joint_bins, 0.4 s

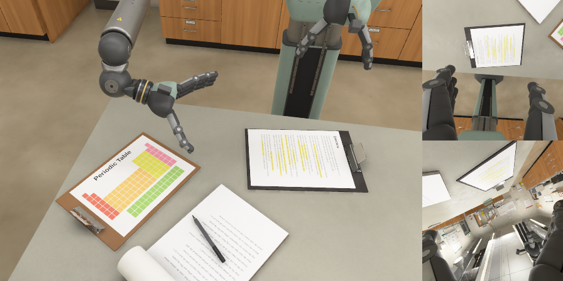R joints 90 60 -102 67 -59 75 -47, 574 -309 179, -2 95 -32, -93 10 35, 126, tips 0 -102 125, 23 102 129, 0 102 129, -23 102 129. L joints 140 3 -114 89 -70 50 -96, 485 -28 326, 0 0 -100, 0 -100 0, 126, tips 0 76 145, 23 -74 147, 0 -74 147, -23 -74 147. Torso joints 782. Camera 1222 -184 781, -68 -12 -73, -17 99 0

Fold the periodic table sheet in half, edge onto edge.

174 89 58 108 118 128 109 255 128 128 128 128 128 128 128 128 128 128 128 128 128 128 128 128 128 128 128 255 128 128 128 128 128 128 128 128 128 128 128 128 128
